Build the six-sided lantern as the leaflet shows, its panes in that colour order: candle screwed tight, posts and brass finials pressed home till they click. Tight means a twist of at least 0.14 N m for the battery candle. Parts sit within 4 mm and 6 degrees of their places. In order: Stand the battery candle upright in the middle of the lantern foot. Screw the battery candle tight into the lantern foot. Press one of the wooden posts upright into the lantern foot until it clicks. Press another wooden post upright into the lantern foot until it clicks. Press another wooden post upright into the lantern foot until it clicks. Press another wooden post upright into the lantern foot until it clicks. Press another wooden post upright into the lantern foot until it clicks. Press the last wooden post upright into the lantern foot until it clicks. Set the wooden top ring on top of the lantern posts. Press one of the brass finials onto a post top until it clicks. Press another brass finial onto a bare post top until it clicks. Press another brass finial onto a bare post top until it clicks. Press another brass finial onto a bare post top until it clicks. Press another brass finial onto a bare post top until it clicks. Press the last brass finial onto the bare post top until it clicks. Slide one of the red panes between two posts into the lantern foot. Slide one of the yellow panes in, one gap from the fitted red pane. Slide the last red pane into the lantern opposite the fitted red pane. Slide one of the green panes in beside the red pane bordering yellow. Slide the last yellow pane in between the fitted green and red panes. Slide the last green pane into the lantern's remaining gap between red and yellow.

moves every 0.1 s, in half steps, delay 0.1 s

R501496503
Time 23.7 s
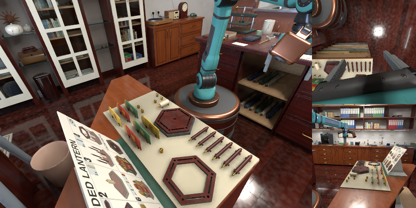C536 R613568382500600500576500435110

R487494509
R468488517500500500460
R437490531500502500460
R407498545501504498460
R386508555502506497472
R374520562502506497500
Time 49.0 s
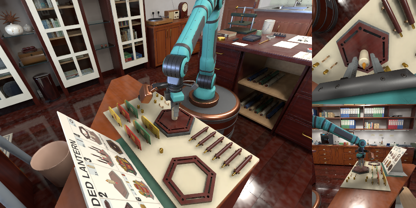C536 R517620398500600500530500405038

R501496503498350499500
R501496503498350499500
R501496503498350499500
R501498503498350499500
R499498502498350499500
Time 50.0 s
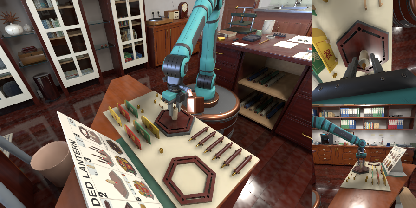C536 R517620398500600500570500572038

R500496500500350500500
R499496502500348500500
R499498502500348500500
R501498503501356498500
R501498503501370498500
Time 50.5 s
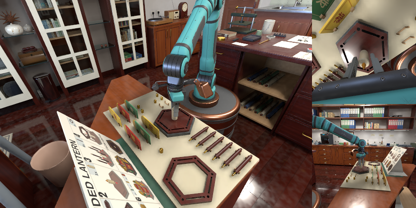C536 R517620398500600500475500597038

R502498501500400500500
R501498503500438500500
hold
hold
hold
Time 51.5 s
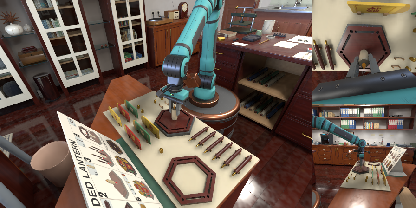C536 R517620398500600501421500561027

R499498502500506500500
R499498502500532500500
R499498502500566500500
R499498502500604500500
R499498502500630500500
R499498502500644500500
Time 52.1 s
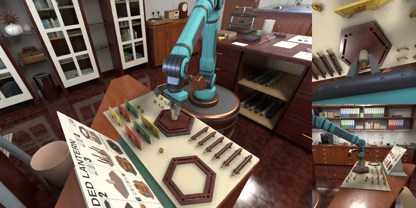C536 R517620398501600501447500585027

R499498502500650500500
R499498502502652501500
R499498502502652501500
R499498502502652501500
R499498502502652501500
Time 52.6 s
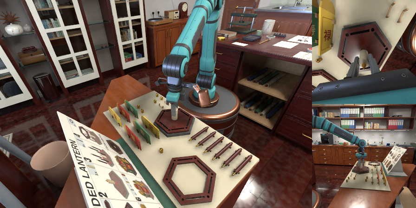C536 R517620398501600500544500590027

R501498503502652501500
R501498503502652501500
R501498503502652501500
R500498504502652501500
R500498504502652501500
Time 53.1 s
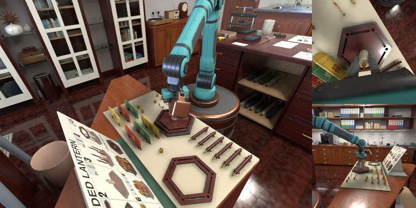C536 R517620397501600500600499508027

R501498503502652501500
R501498503502650501500
R501498503502650501500
R501498503502650501500
R501498503503652499500
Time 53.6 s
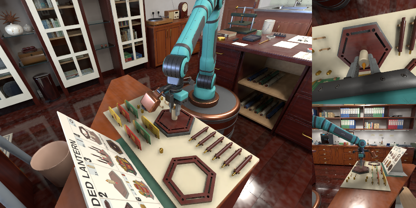C536 R517620397500600500558500419027

R501498503503652499500
R501498503501652498500
R501498503503652499500
R501498503501652498500
R501498503501652498500
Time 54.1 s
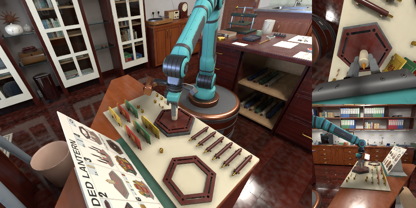C536 R517620398500600500470500405027

R501498503501650498500
R501498503501650498500
R501498503501648498500
R501498503501638498500
R501498503501620498500
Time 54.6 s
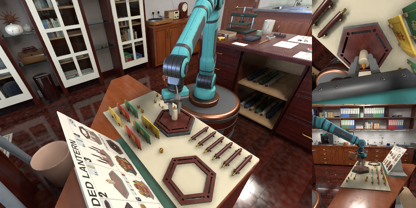C536 R517620398500600500401500486027

R501498503501582498500
hold
hold
hold
hold
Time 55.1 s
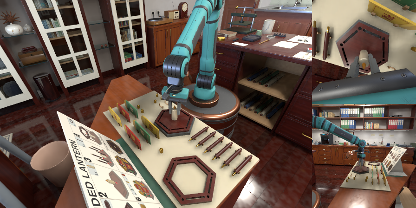C536 R517620398500600500405500531027

hold
R501498503500500500511
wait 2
R500496500
R500496500501484498500
R500496500500452500500
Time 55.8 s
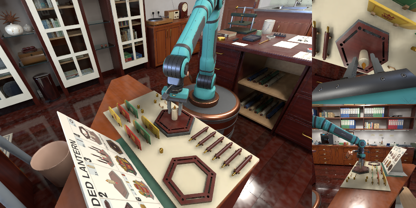C536 R517620398500600500405500531038

R501498503500416500500
R501498503498384499500
R501498503498364499500
R499498502500354500500
R501498503500350500500
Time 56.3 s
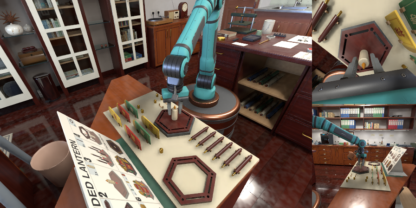C536 R517620398500600500403501477038

R502496501500348500500
R502496501500348500500
R502496501498348499500
R501498503497348501500
R501498503497348501500
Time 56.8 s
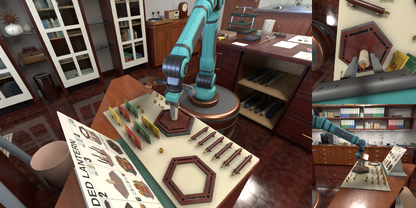C536 R517620398501600501469501405038

R501498503497348501500
R499498502498350499500
R499498502498350499500
R499498502498350499500
R501496503498348499500
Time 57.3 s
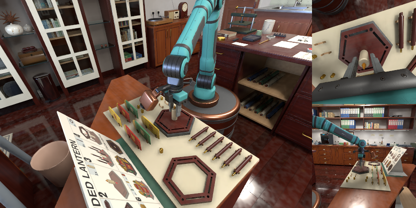C536 R517620398500600500566500425038

R501496503498348499500
R501496503498348499500
R501498503498350499500
R501498503498350499500
R500498500500350500500
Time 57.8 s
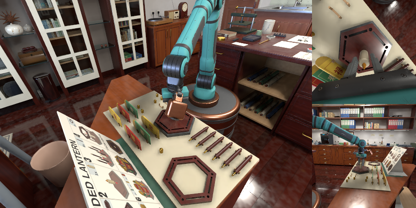C536 R517620398500600500598500518038

R500498500500348500500
R500496500500348500500
R501498503501348498500
R501496503501350498500
R499498502501350498500
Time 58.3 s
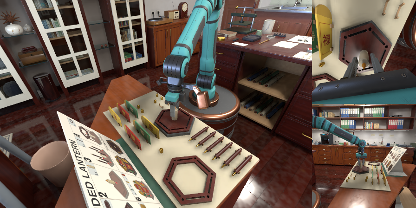C536 R517620398500600500535500594038

R499498502499350497500
R499498502498356499500
R501498503500368500500
R502496501500398500500
R502496501502438501500
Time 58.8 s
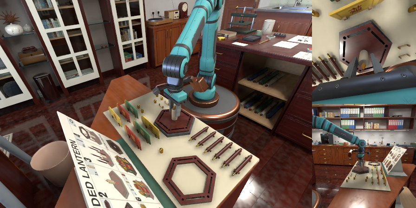C536 R517620398501600500441500581038

hold
hold
hold
hold
R501498503500500500462
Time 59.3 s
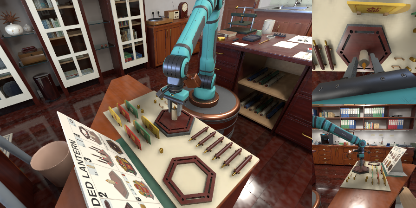C536 R517620398500600501421500561038

hold
hold
hold
R499498502500506500500
R499498502500532500500
R501498503500566500500
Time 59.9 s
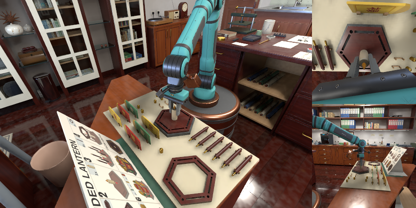C536 R517620398500600501422500562027

R501498503500602500500
R501498503500628500500
R501498503500642500500
R501498503500648500500
R501498503500650500500
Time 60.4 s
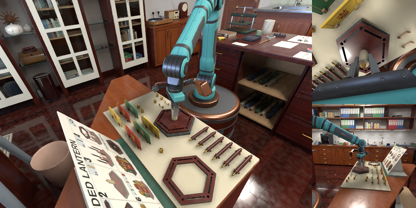C536 R517620398501600501484500599027

R501498503500650500500
R501498503502652501500
R501498503502652501500
R501498503502652501500
R501498503502650501500
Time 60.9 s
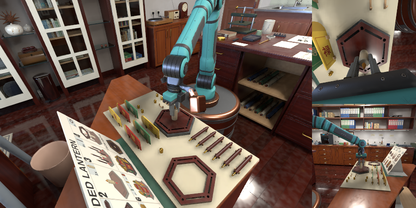C536 R517620398501600500577499564027

R501498503502650501500
R501498503502650501500
R501498503502652501500
R501498503502652501500
R501498503502652501500
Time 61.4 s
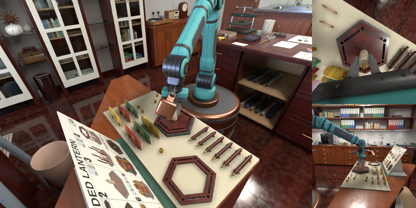C536 R517620398500600500595500468027

R501498503502652501500
R501498503502650501500
R501498503503650499500
R501498503503650499500
R501498503503652499500
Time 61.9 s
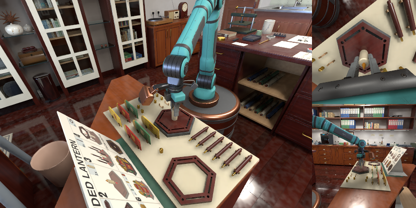C536 R517620398500600500521500402027

R501498503503652499500
R501498503503652499500
R501498503503652499500
R501498503501650498500
R501498503501650498500
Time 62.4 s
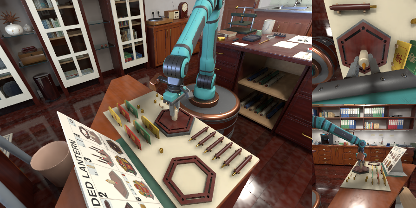C536 R517620398500600500427500432027

R501498503501648498500
R501498503501638498500
R501498503501620498500
R501498503501582498500
hold
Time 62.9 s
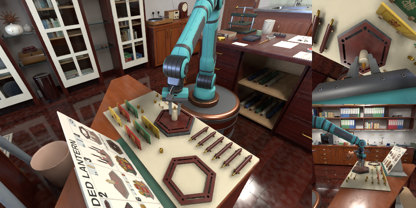C536 R517620398500600500402500518027

hold
hold
hold
hold
R501498503500500500511
hold
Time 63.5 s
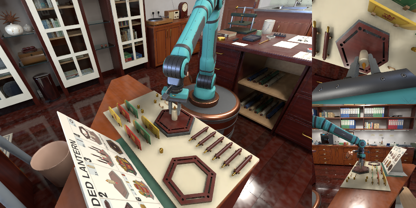C536 R517620398500600500405500530027

hold
hold
R500498500501484498500
R500498500501454498500
R499498502500420500500
R501498503500388500500
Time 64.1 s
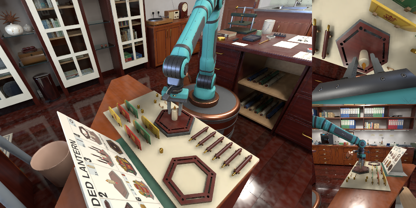C536 R517621398500600501403500524038

R501496503498370499500
R501496503500360500500
R501496503500356500500
R501498503500356500500
R502498501498356499500
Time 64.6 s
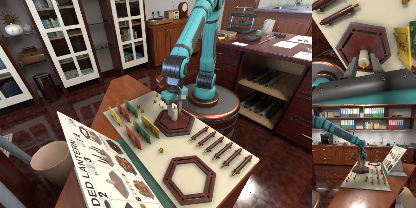C536 R517620398500600501418501443038

R502498501498356499500
R501498503498356499500
R501498503497356501500
R499498502497356501500
R499496502497356501500
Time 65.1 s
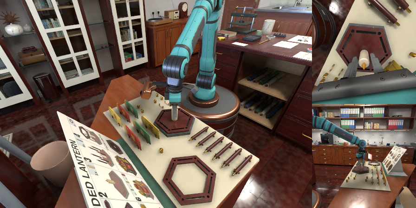C536 R517621398501600501501501400038

R499496502500354500500
R501496503500354500500
R502498501498356499500
R502498501498356499500
R501498503498356499500
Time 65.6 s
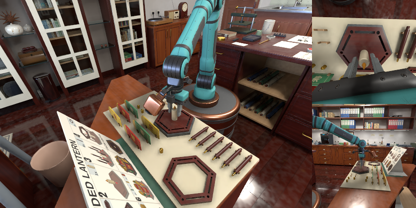C536 R517620398500600501584501446038

R499498502498356499500
R499496502498356499500
R499496502499356497500
R501496503501356498500
R501498503500356500500
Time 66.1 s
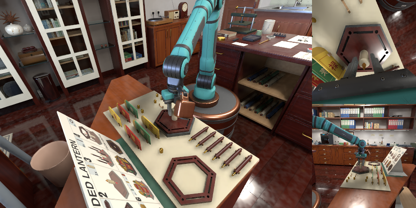C536 R517620398500600500592500540038

R502498501500356500500
R502498501498354499500
R500498500501354498500
R499498502501356498500
R499498502501364498500
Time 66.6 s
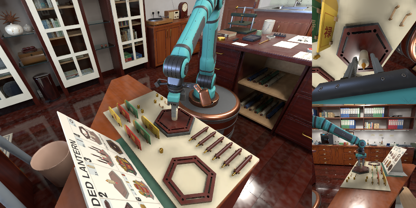C536 R517620398500600500517500599038

R501496503500376500500
R501496503500404500500
R501496503500440500500
hold
hold
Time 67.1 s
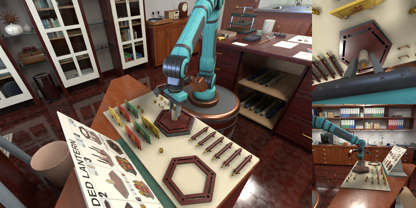C536 R517620398500600500443500582038

hold
hold
R500498500500500500462
hold
hold
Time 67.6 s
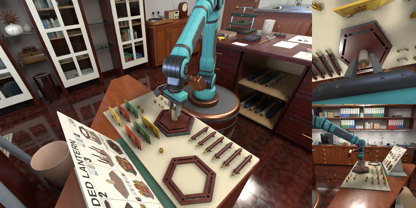C536 R517620398500600500439500579028

hold
R501498503500506500500
R501498503500530500500
R501498503500562500500
R501498503500598500500
R501498503500622500500
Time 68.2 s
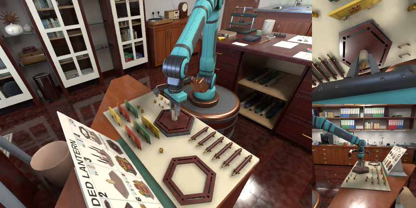C536 R517620398500600500455500589027

R499498502500636500500
R499498502500640500500
R499498502500642500500
R501498503502642501500
R501498503502644501500
